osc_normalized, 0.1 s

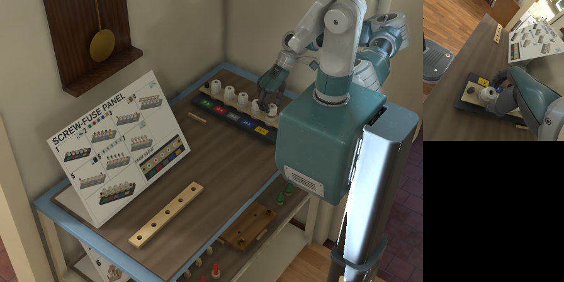R 416 -375 111, 1 0 -100, 18 98 1, 41, tips 15 19 124, 23 75 126, 7 75 125, -10 40 66, -21 39 60. Base. Camera -354 931 1309, 46 -58 -67, -79 -62 0

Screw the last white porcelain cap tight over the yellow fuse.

[0.003, 0.000, -0.001, -0.003, 0.001, 0.327, 0.15, 0.000, 0.000, 0.000, 0.000, 0.000, 0.000, 0.000, 0.000, 0.000, 0.000, 0.000, 0.000, 0.000, 0.000, 0.000, 0.000, 0.000, 0.000]
